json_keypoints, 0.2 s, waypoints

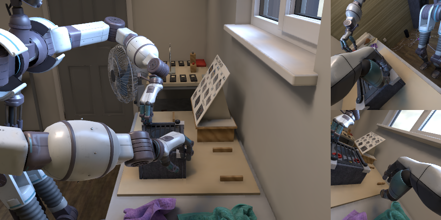R 631 -267 1036, 32 35 -88, 59 66 47, 36, tips 21 29 153, 34 86 155, 9 86 154. L 496 166 1006, 0 -3 -100, 25 97 -3, 14, tips 21 -41 152, 34 -77 155, 8 -74 154. Base. Camera 607 -1193 1588, -2 93 -37, 100 1 -3
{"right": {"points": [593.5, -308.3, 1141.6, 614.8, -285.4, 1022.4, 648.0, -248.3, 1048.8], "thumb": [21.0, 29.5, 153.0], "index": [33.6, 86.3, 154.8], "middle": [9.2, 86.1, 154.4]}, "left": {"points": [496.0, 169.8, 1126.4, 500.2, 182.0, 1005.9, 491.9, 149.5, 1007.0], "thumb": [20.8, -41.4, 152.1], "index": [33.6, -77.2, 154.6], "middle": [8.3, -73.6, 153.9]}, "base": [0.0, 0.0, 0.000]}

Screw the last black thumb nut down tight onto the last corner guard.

{"right": {"points": [593.6, -307.5, 1142.0, 614.2, -285.8, 1022.3, 647.9, -248.1, 1048.6], "thumb": [21.2, 28.8, 153.2], "index": [33.8, 87.1, 154.8], "middle": [9.2, 86.6, 155.1]}, "left": {"points": [497.9, 167.2, 1126.5, 502.2, 172.1, 1006.3, 488.9, 157.2, 1006.8], "thumb": [22.9, -55.1, 148.1], "index": [32.4, -68.4, 152.0], "middle": [8.3, -67.9, 151.8]}, "base": [-0.1, 0.0, 0.000]}
